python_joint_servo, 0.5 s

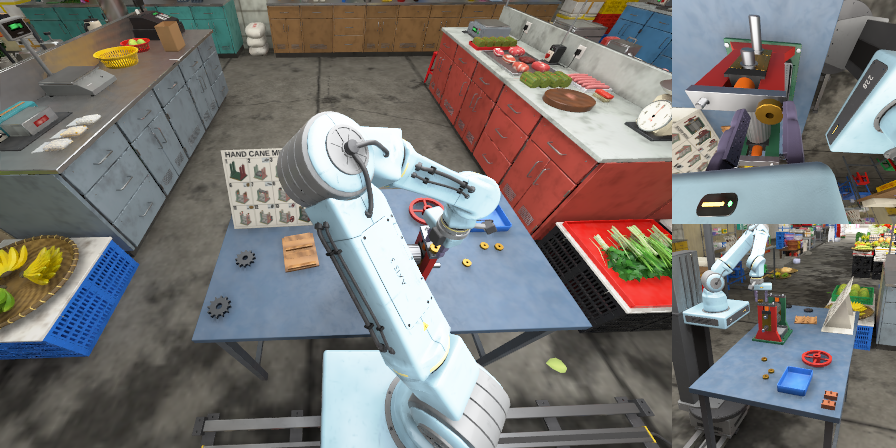R joints -49 46 -89 135 37 69 157, 381 -78 251, 0 -1 -100, -95 -32 0, 40. Torso joints 596. Base. Head 0 49. Camera 18 185 780, 65 0 -76, 0 -100 0
arm.servo_j([-0.862, 0.802, -1.546, 2.361, 0.651, 1.212, 2.733])
arm.gripper.move(0.040)
torso.move(0.596)
base.move(0.000, 0.000, 0.000)
head.move(-0.002, 0.860)

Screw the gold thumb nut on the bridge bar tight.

arm.servo_j([-0.743, 0.566, -1.302, 2.328, 0.541, 0.948, 2.094])
